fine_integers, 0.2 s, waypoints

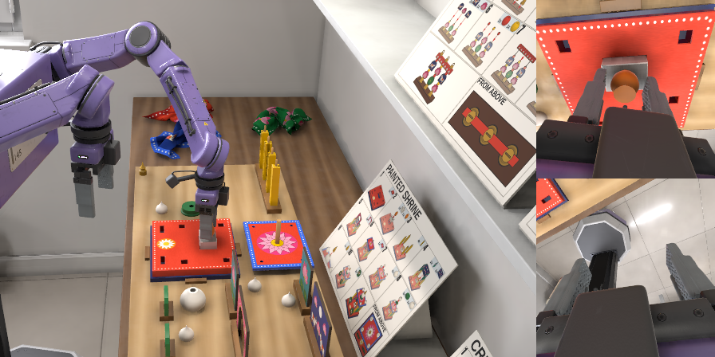R 390 -277 340, 0 0 -100, 0 -100 0, 94. L 545 33 85, 0 0 -100, 1 -100 0, 46. Base. Camera 798 -1315 1012, -7 87 -50, 99 12 6
39032,-27728,34045,-31405,-19,-15,9400,54488,3267,8476,31373,113,-22,4634,0,0,0

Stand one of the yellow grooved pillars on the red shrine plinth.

38992,-27724,34061,-31407,-19,-22,9400,54987,4426,13192,31371,185,-8,4634,3,-2,0
